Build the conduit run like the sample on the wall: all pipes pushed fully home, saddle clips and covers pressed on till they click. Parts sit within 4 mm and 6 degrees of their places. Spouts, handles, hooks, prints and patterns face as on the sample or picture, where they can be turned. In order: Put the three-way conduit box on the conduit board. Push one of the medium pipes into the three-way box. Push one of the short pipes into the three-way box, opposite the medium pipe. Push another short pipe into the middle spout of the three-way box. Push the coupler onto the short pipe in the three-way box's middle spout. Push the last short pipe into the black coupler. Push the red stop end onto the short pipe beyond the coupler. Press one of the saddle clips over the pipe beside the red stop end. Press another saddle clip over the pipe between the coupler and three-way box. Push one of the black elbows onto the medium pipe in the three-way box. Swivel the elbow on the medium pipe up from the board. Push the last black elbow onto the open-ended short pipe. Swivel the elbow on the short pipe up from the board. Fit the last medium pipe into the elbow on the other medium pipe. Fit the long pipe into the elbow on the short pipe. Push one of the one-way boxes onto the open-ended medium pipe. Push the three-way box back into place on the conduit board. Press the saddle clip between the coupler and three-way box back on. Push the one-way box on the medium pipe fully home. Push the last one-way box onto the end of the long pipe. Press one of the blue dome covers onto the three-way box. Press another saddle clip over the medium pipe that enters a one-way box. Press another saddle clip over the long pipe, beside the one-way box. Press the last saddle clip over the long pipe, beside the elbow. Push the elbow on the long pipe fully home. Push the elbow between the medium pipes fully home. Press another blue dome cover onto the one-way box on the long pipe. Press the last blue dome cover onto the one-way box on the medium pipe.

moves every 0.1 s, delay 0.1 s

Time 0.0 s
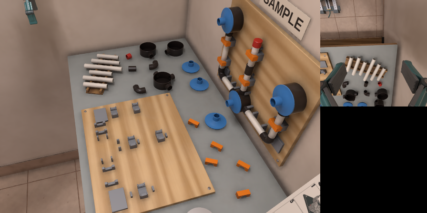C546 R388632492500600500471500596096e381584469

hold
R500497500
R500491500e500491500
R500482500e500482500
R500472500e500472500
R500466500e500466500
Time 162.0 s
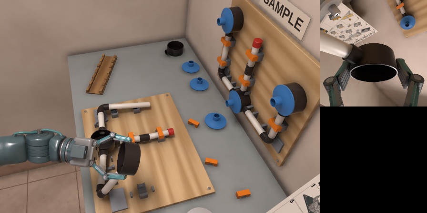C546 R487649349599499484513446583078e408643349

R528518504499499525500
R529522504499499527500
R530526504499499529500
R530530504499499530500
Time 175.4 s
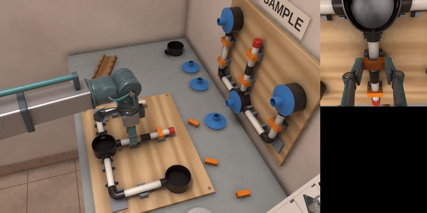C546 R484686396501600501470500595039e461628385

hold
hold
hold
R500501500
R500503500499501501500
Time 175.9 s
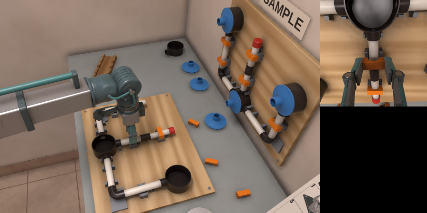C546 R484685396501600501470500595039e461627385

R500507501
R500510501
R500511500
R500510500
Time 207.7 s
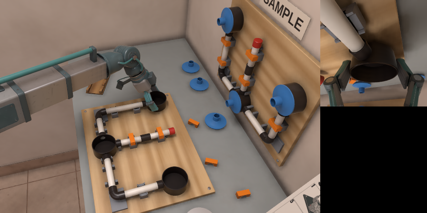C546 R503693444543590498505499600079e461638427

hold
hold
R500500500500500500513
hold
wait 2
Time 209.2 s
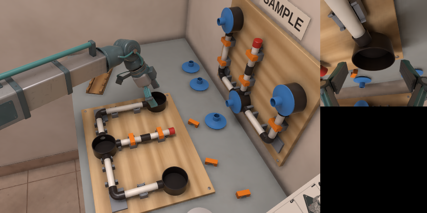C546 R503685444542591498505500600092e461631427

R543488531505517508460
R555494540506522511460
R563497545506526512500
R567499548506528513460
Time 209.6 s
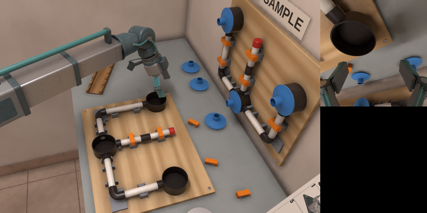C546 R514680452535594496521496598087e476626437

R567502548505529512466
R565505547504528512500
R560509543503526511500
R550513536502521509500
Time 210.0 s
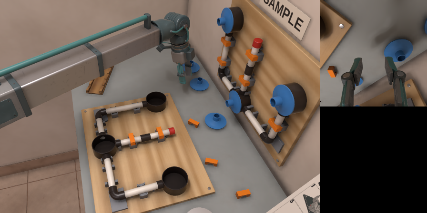C546 R535680468519598493551496586042e505624455

R534516525501515506500
R520515514
R509510506501504501500
hold
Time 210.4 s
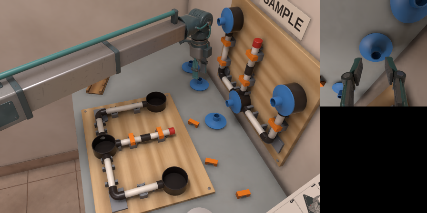C546 R548685478509599491567500574042e524627467

hold
R500500500500500500500
hold
R500501500
R500504500
R500508500
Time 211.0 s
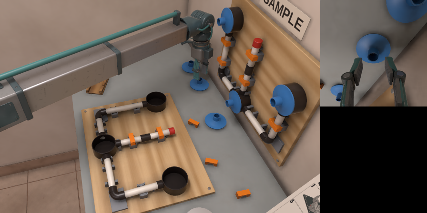C546 R549686478509599492568500573042e525628467

R499514500
R499518500
R499518500
R500516500
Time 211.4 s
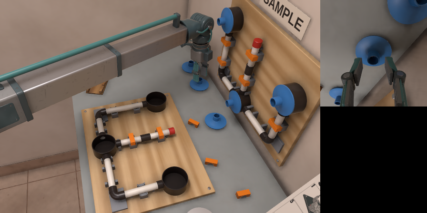C546 R548689478509599492568500573042e525632467

R500510500
hold
hold
R500500500500500500471
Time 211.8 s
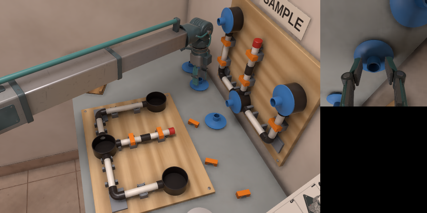C546 R548694478509599492568500573042e525635467

hold
hold
hold
hold
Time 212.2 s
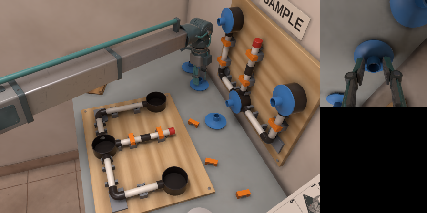C546 R548694478509599492568500573028e525635467

hold
hold
hold
R500493500
R498484498
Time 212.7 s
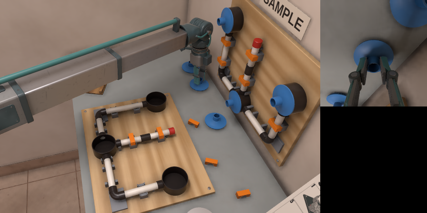C546 R548694478509599492568500573023e525635467

R490470491
R480461480
R465462466
R454468454
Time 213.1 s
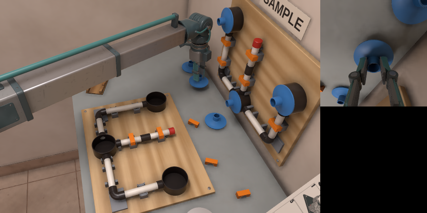C546 R546686476509599492568500573023e522629465

R445479447
R441487443
R440493442
R439496442
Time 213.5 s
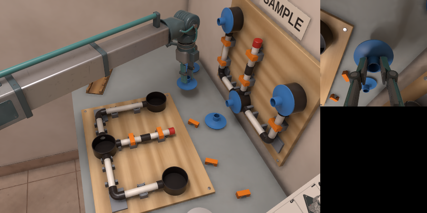C546 R531678460509599492568500573023e507621449

R439497442
R439496442
R440496441
R440496441
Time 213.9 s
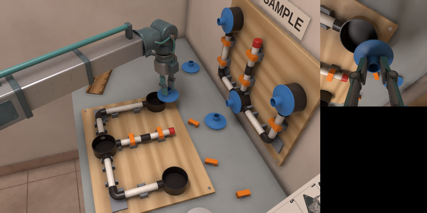C546 R512677441509599492568500573023e487620430

R440497441
R440497441
R440497441
R440497442
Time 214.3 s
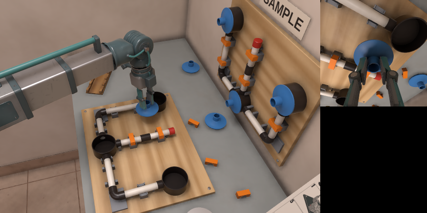C546 R493675422509599492568500573023e468619411

R439498442
R440499443
R445502447
R453505454
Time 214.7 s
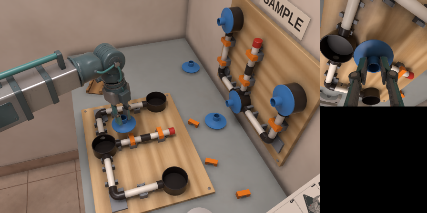C546 R474675403509599492568500573023e449618392

R467509468
R480511481
R491509492
R497506497
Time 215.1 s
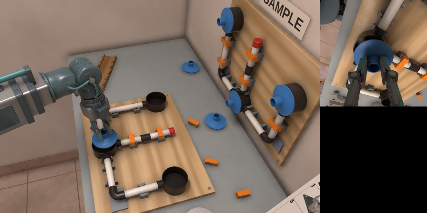C546 R461677390509599492568500573023e436620380

hold
hold
hold
R500501501
R500503501
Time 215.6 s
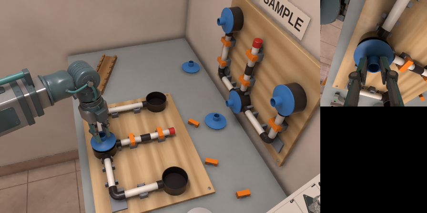C546 R461678390509599492568500573023e436621380

R500505501
R500506500
R500507500
R500508500
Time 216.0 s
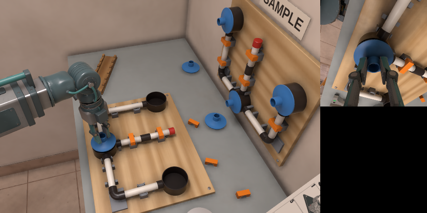C546 R461680390509599492568500573023e436622380

R500509500
R501510500
R501511500
R501512500
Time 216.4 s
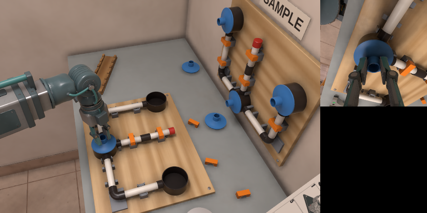C546 R461682390509599491568500573023e436624380

R501513500
hold
hold
hold
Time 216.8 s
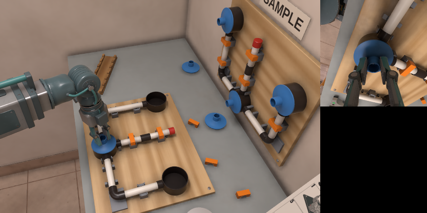C546 R461682390509599491568500573024e436624380

R501506501
R501501501500500501513
R501500501
hold
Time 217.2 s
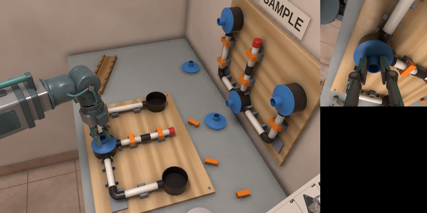C546 R461682390509599491568500574023e435625380

hold
hold
hold
R499498500
R500491500
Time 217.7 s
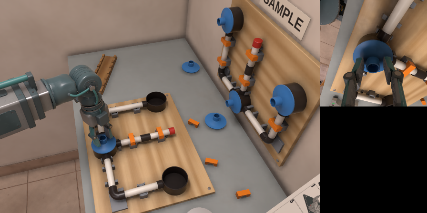C546 R461682390509599491568500573037e436624380

R500484499
R505479498500501500500
R513479495501502500500
R532485489501505500500
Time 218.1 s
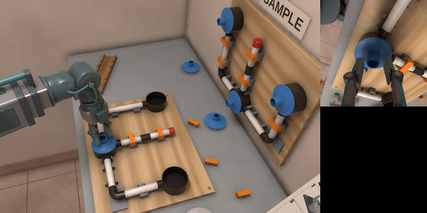C546 R461678390509599491568500573037e436621380

R551493481502508500515
R569501475502511500500
R579506471503512501500
R583509470503513501500
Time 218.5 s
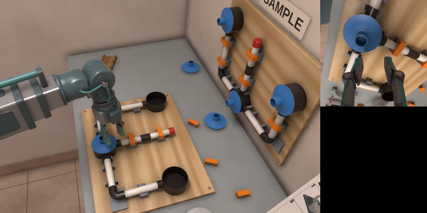C546 R474675385508599493573499568044e448618377

R584510469502513501500
R584511469502513501500
R584511469502513501500
R584511469502513501500
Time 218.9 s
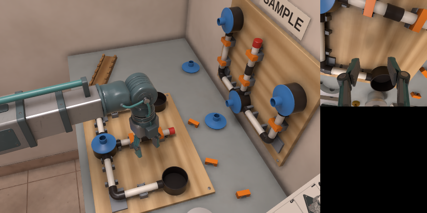C546 R501678376505600495582499557052e475621370

R584511469502514501500
R584511469502514501500
R584511469502513501500
R584512469502513501500
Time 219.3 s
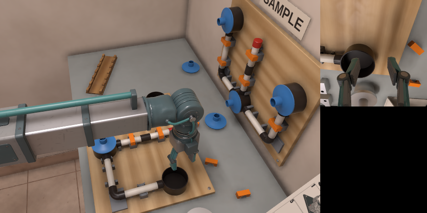C546 R528681367503600497590499544052e503624362

R584512469502513501500
R581514470502513501500
R574515473501512501500
R558516478501509500500
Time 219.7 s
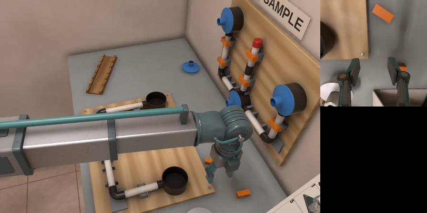C546 R555685358500600499595500531052e530627354

R539515486500506500500
R521511492
hold
hold
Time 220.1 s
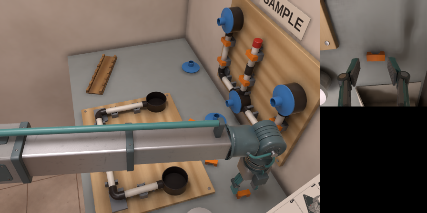C546 R571690352500600500597500522052e546631349

hold
hold
hold
R500507500501500500500
R499515500
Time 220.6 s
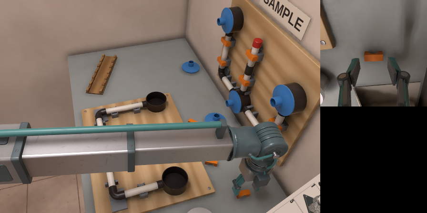C546 R572691352500600500598500522052e547632349

R499520500
R500520500
R500513500
R500508500
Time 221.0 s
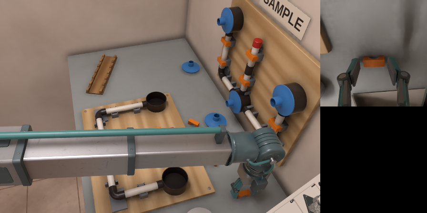C546 R571696352500600500598500522052e547636349

hold
R500501500500500500476
hold
hold
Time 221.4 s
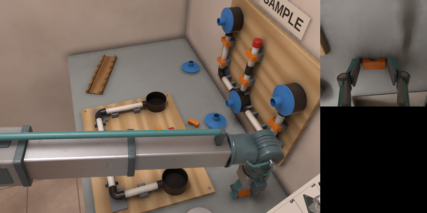C546 R571698352500600500598500522052e547638349

hold
hold
hold
hold
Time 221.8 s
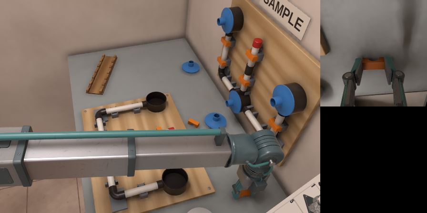C546 R572698352500600500598500522039e547638349

hold
R500492500
R499482500
R494463500500497500500
R485449500500491500500
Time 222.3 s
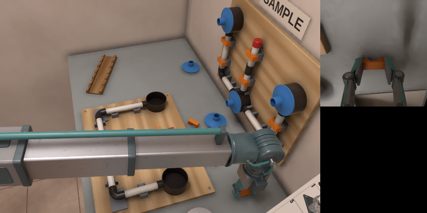C546 R572696352500600500598500522039e547636349

R468443501500480500500
R450447501500469500500
R433460501500459500500
R423474501500453500500
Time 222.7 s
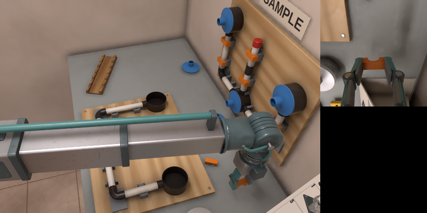C546 R564679352500600500592500538039e539622348

R417487501500450500500
R416495501500448500500
R415499501500447500500
R415501501499446500500
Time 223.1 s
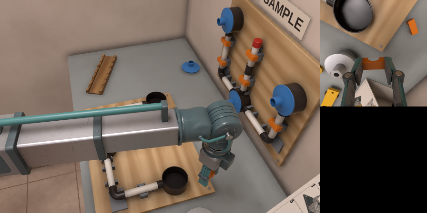C546 R538673352500600500560499580039e513616348

R415505501499447501500
R417510501499448501500
R427520501500454501500
R440529500500462501500
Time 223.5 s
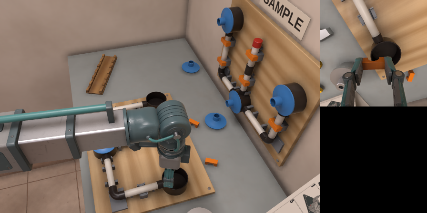C546 R511674352500600500506500600039e486617347

R461532500500475500500
R479528500
R492519500500495500500
hold
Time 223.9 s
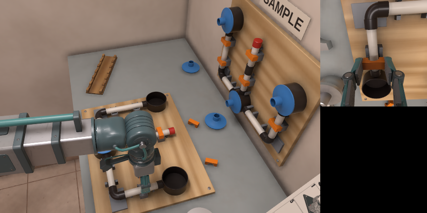C546 R495683351500600500472500596039e471625347

hold
hold
hold
R499501500501500499500
R499503500
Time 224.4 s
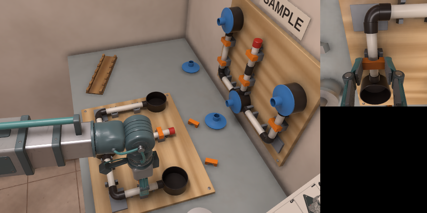C546 R495686351500600500471500596039e470627347

R498505500
R499506500
R500507500
R500507500
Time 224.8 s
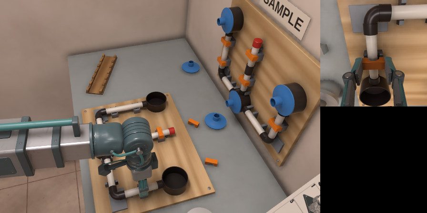C546 R494687351501600501471500596039e469628346

R500509500
R500510500
R500511500
R499511500
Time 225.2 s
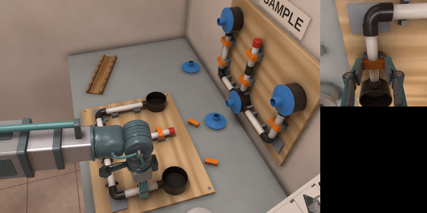C546 R495689351501600501471500596039e470630346

hold
R500511500500500500500
R499510500
hold
hold
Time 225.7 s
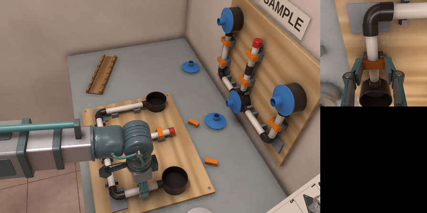C546 R495690351502600501471500596039e470630346

R499506500
R499502500500500500513
R499501500
hold
hold
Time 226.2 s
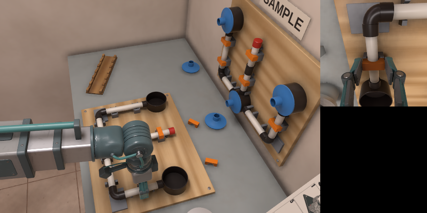C546 R495690351501600501471500596046e469630346

hold
hold
R500498500
R500492500
R501485501
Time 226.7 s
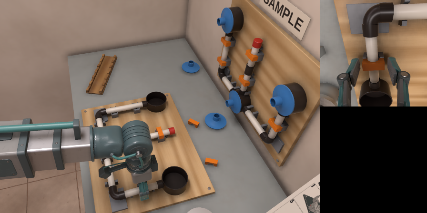C546 R494690351502600501471500596052e469630346

R504481506500498500500
R509480514500496501500
R520484531500491501500
R531488547500487501500
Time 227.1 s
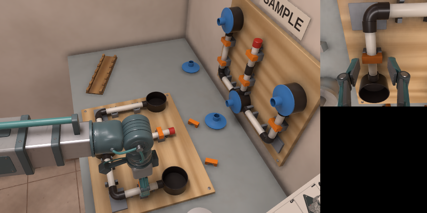C546 R495685353502600501469500595052e470626347

R540493561499483500500
R545496568499480500500
R547499572500479500500
R547500573500479500500
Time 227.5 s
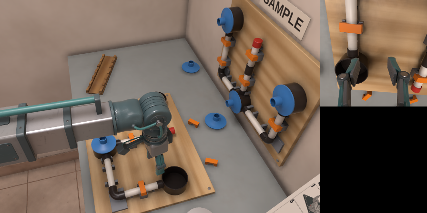C546 R506681370501600500454501589052e482623362

R547501573500479500500
R547501573500479500500
R547502573500479501500
R547505572501480501500
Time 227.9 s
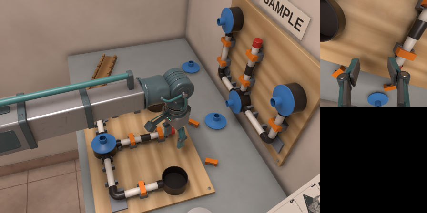C546 R521681393501600499434501575052e497624384

R544512568501481500500
R539519560501483500500
R528524543500488500500
R517523527500492500500
